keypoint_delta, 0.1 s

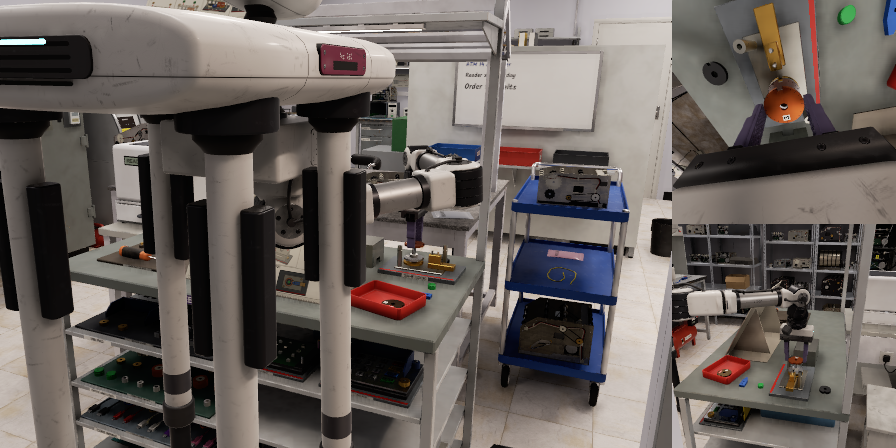R 217 427 1478, 1 100 0, -42 0 -91, 53. Base. Camera 514, 0 25 97, 100 -1 0

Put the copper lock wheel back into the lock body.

R500502500496500491504500509 B500500500
